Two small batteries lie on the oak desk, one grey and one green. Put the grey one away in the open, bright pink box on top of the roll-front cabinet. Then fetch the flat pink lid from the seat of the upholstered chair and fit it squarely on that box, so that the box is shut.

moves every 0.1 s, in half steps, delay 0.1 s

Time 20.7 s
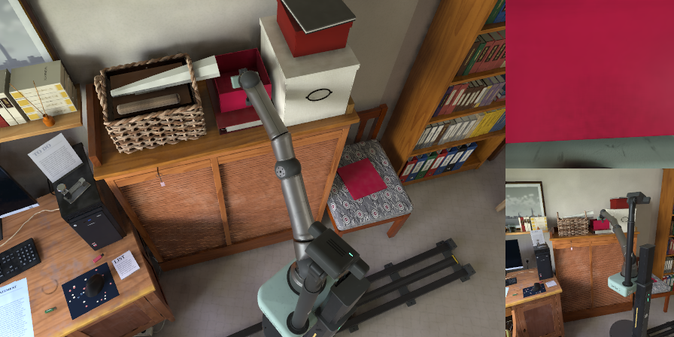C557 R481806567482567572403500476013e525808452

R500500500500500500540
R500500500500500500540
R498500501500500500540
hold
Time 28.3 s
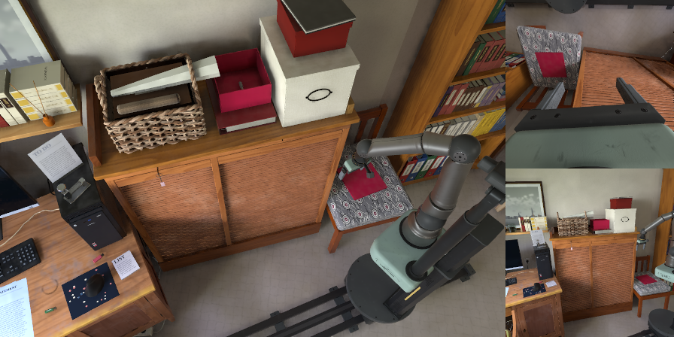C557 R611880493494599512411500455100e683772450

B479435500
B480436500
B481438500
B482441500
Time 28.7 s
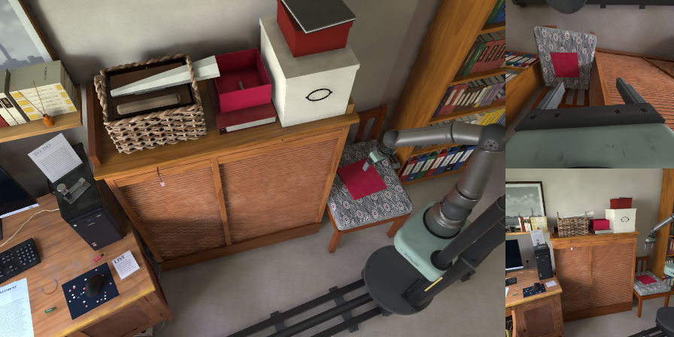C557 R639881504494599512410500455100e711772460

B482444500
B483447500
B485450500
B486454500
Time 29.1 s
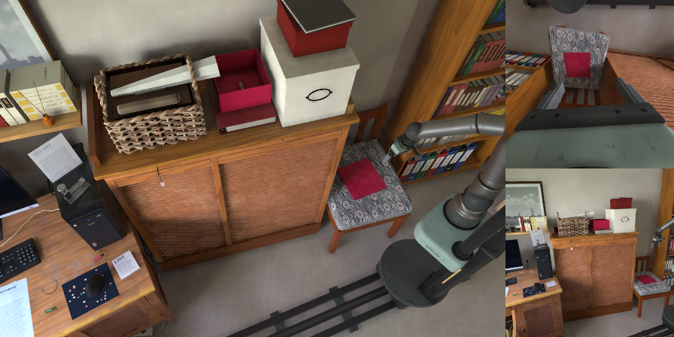C557 R663880513494599512410500455100e734772469

B486458500
B488461500
B490465500
B490470499
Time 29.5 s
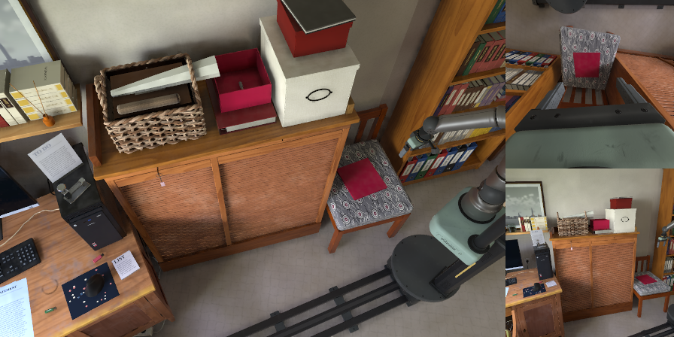C557 R681880520494599512410500455100e751772476

B492475499
B494479500
B495484500
B496488500
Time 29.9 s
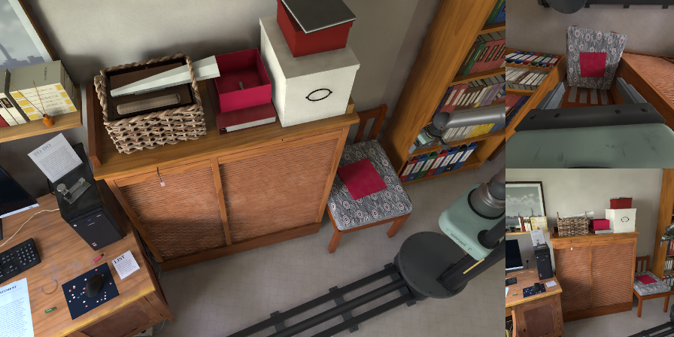C557 R693880525494599512410500456100e761772479

B498493500
hold
hold
hold
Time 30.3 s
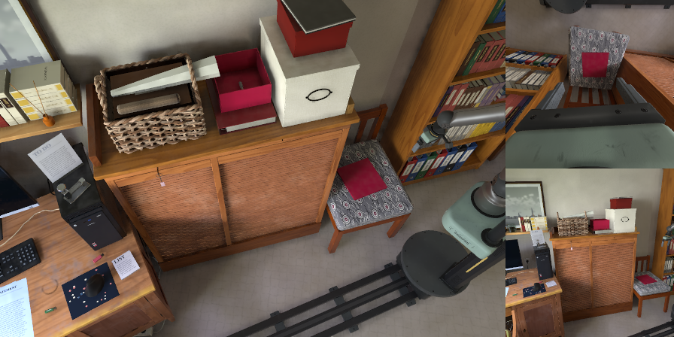C557 R694880525494599512410500456100e762772480

R500504500
R500512500e500512500
R500524500e500526496
R500536500e501538497
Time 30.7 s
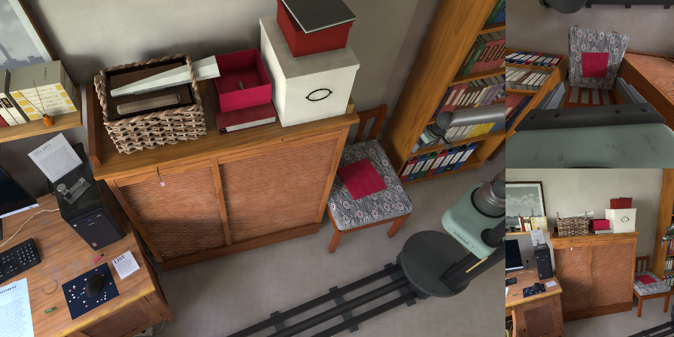C557 R694883525494599512410500456100e762774480

R500544500e500542504
R500552500e501544513
R500548500e501542509
R500542500e500540500
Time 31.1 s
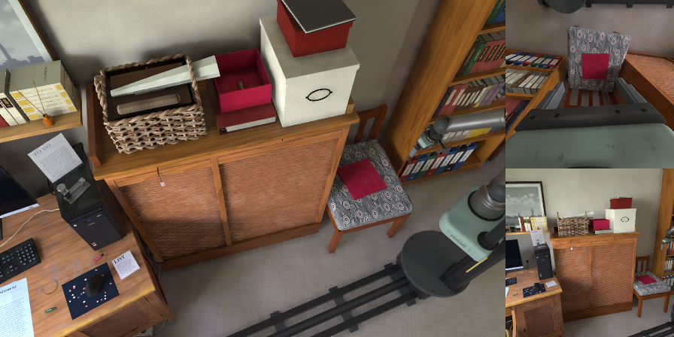C557 R694893525494599512410500455100e763784482

R500538500e499540498
R500540500e500540500
R500542500e499540503
R500538500e500540500
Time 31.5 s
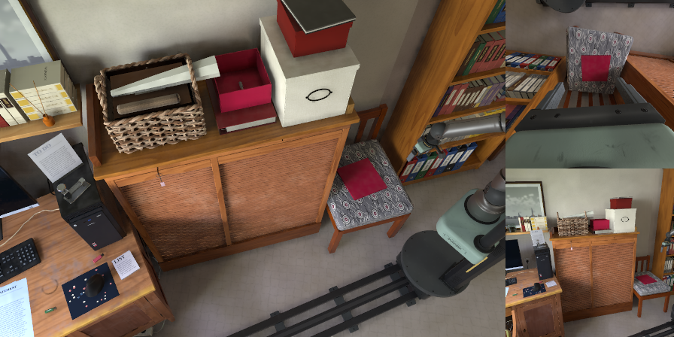C557 R694902525494599512410500456100e763793482

R500538500e500540500
R500540500e500540500
R500542500e500540500
R500540500e500540500
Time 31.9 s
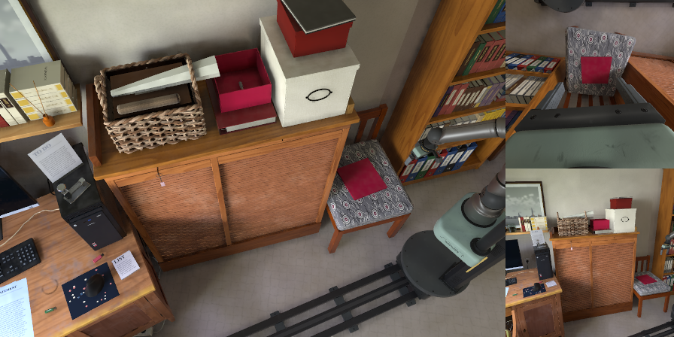C557 R694911525494599512410500456100e763802482

R500538500e501540497
R500540500e499540498
R500540500e500540500
R500538500e500540500
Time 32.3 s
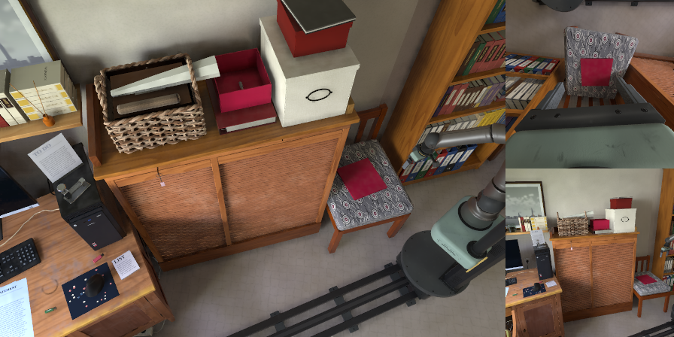C557 R694920525494599512410500456100e763811482

R500534500e500538496
R500526500e498536485
R500516500e499524487
Re500510496
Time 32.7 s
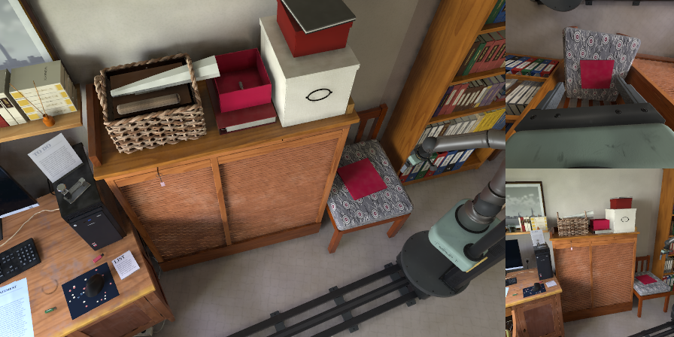C557 R694927525494599512410500456100e762818480

hold
hold
hold
R494510510
R487522521
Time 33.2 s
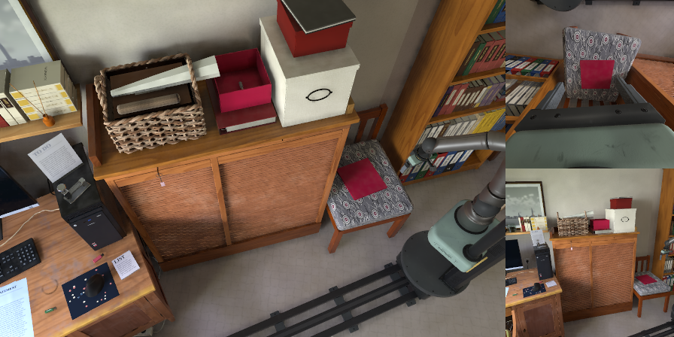C557 R694927525494599512410500456100e763819483

R476542537
R465558548
R460570558
R458572559
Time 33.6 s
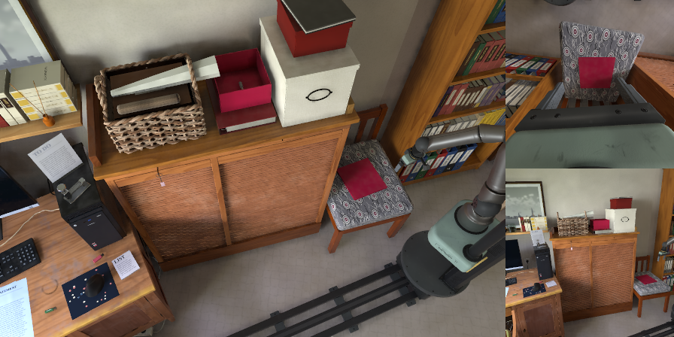C557 R688937534494599512410500456100e758827505

R459572561
R459570561e459560580
R459570561e460564574
R458572564
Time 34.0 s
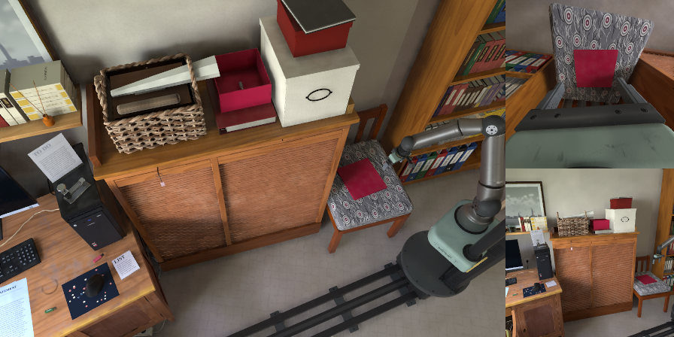C557 R678955549494599512410500456100e749840523

R457572565
R458570564
R460570563504502502500
R461570564506504503500e459568538
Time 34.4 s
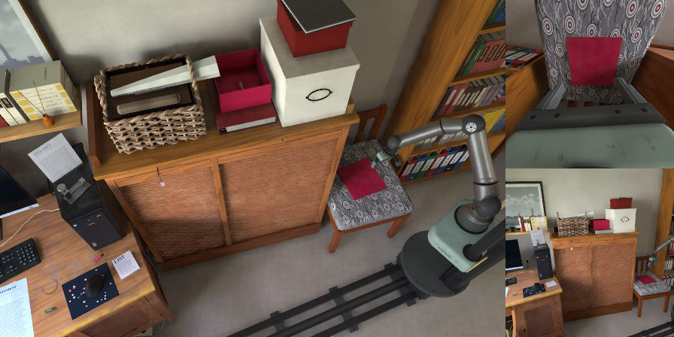C557 R669972563494599512410500456100e738856535

R462570566509504504500e461568532
R465572567510506506500e457568525
R464570565512508505500e456568519
R467570566515510505500
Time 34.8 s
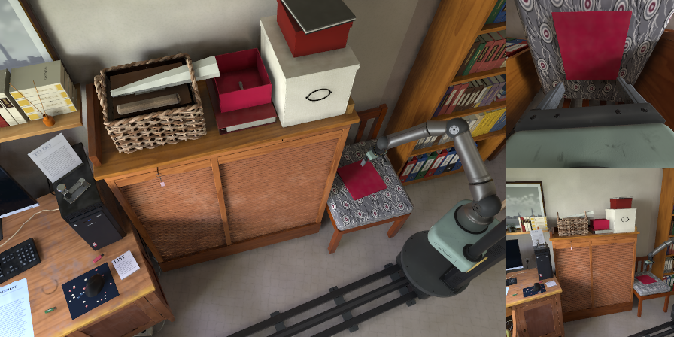C557 R662986575492598518409500459100e729872541

R468572568517510509500
R467572570518512508500
R469572569520514507500
R469568567521512508500
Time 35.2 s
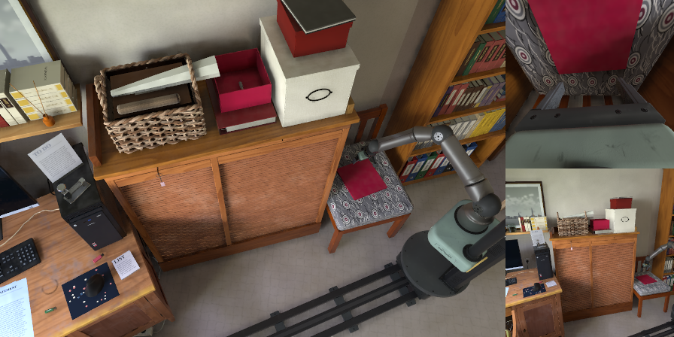C557 R654999590491595530406501467100e717888542

R474560562519512510500
R478552554517510509500e466570494
R484538540513508506500e481554495
R490522527
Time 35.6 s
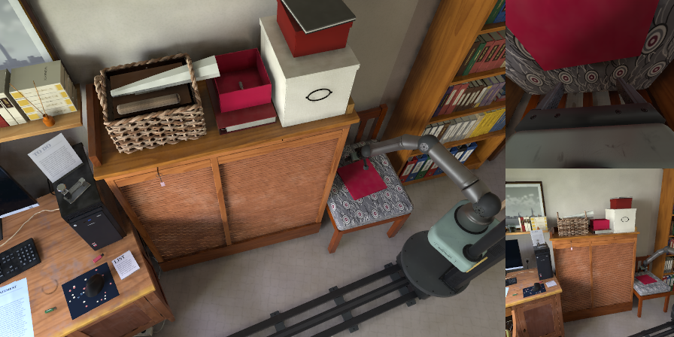C557 R649999602489590543403500475100e710902540

R495508515504502502500
hold
hold
hold
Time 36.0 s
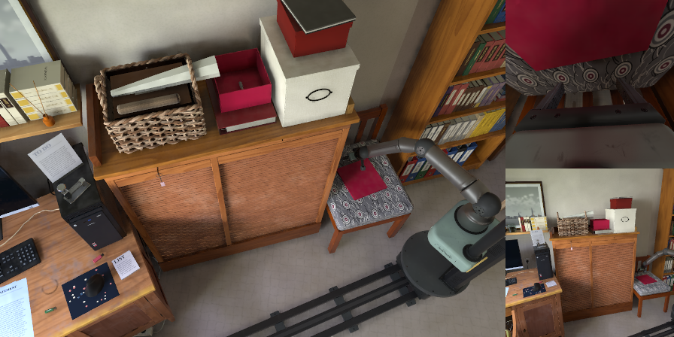C557 R648999604489588545403500476100e709905540

hold
hold
R501500502
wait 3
R501510502
R500522504
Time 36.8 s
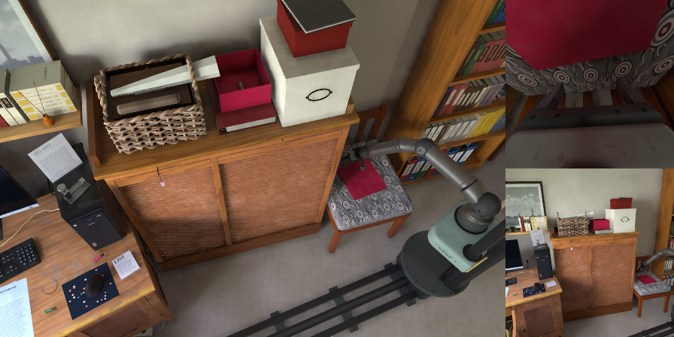C557 R649999605488588545403500476100e709905540

R500536507
R499544510
R501544506
R503534498
